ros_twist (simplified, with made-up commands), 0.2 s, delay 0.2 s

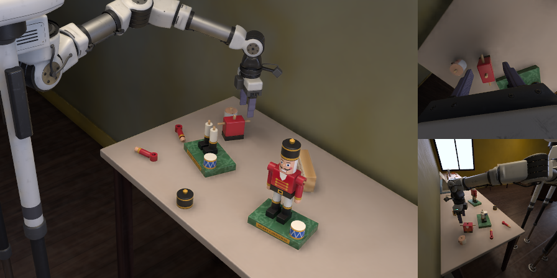R 856 -158 118, 1 1 -100, -42 -91 -1, 66. Base. Camera -306 -1286 1080, 55 62 -56, 77 -64 6

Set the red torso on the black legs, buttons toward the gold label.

twist: {linear: {x: -0.017, y: 0.022, z: -0.019}, angular: {x: -0.02, y: 0.02, z: 0.03}}
gripper: {position: 0.066}
cmd_vel: {linear: {x: 0.000, y: 0.000}, angular: {z: 0.00}}
